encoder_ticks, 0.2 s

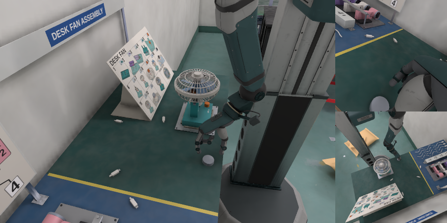R joints 63 89 115 -64 27, 249 -311 57, 29 3 -96, 10 -100 0, 38, tips 15 10 124, 15 83 125, 6 44 74. Torso joints 939. Base. Camera 728 -350 608, -76 -16 -63, -17 98 -4
2768,3059,3357,1320,2355,38,15,10,124,15,83,125,6,44,74,939,0,0,2048

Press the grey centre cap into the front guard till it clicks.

2768,3102,3310,1319,2356,38,15,10,124,15,83,125,6,43,74,939,0,0,2048
